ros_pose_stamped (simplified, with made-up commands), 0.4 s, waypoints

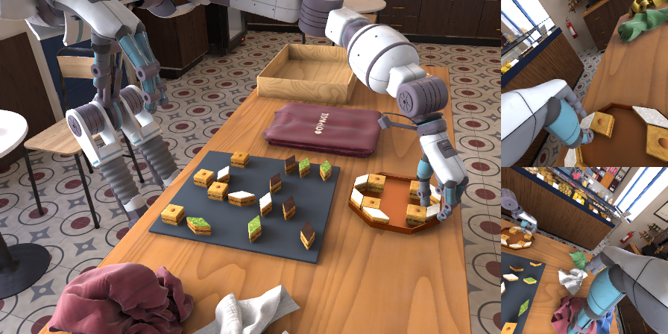R 573 -391 406, 0 0 -100, 100 0 0, 119, tips 21 -14 152, 30 130 154, 6 130 155. L 978 73 41, 0 1 -100, -88 48 1, 16, tips 21 -33 154, 23 -84 155, 9 -55 81. Base. Camera 1122 -764 652, -53 65 -54, 79 61 -5
right_pose: {position: {x: 0.5729, y: -0.3907, z: 0.4063}, orientation: {x: 0.707, y: 0.707, z: 0.000, w: 0.000}}
right_gripper: {position: 0.1190}
right_thumb: {thumb_x: 0.0213, thumb_y: -0.0136, thumb_z: 0.1519}
right_index: {index_x: 0.0299, index_y: 0.1296, index_z: 0.1536}
right_middle: {middle_x: 0.0057, middle_y: 0.1302, middle_z: 0.1545}
left_pose: {position: {x: 0.9781, y: 0.0728, z: 0.0406}, orientation: {x: -0.512, y: 0.859, z: 0.005, w: 0.001}}
left_gripper: {position: 0.0161}
left_thumb: {thumb_x: 0.0214, thumb_y: -0.0329, thumb_z: 0.1536}
left_index: {index_x: 0.0230, index_y: -0.0837, index_z: 0.1552}
left_middle: {middle_x: 0.0089, middle_y: -0.0551, middle_z: 0.0810}
base: {forward: 0.0000, left: 0.0000, turn_left: 0.000}

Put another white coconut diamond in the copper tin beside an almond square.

right_pose: {position: {x: 0.5729, y: -0.3907, z: 0.4062}, orientation: {x: 0.707, y: 0.707, z: 0.000, w: 0.000}}
left_pose: {position: {x: 0.9781, y: 0.0728, z: 0.0461}, orientation: {x: -0.512, y: 0.859, z: 0.005, w: 0.002}}
left_gripper: {position: 0.0197}
left_thumb: {thumb_x: 0.0215, thumb_y: -0.0309, thumb_z: 0.1536}
left_index: {index_x: 0.0220, index_y: -0.0856, index_z: 0.1552}
left_middle: {middle_x: 0.0089, middle_y: -0.0545, middle_z: 0.0903}
base: {forward: -0.0002, left: -0.0003, turn_left: 0.000}
